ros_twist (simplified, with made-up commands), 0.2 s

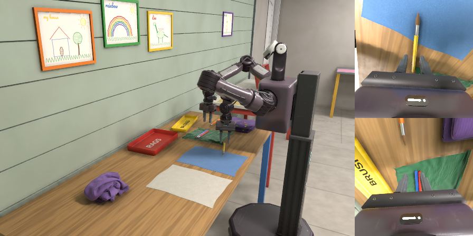R 516 -102 856, 0 0 -100, -100 2 0, 32. L 291 135 832, 0 0 -100, 95 32 0, 32. Base. Camera -280 1641 1486, 49 -82 -31, -86 -51 0

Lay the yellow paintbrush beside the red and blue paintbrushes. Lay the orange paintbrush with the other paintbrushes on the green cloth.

right_twist: {linear: {x: 0.019, y: -0.179, z: 0.008}, angular: {x: -0.03, y: -0.02, z: 0.04}}
right_gripper: {position: 0.032}
left_twist: {linear: {x: 0.000, y: 0.000, z: 0.000}, angular: {x: 0.00, y: 0.00, z: 0.00}}
left_gripper: {position: 0.032}
cmd_vel: {linear: {x: 0.000, y: 0.000}, angular: {z: 0.00}}
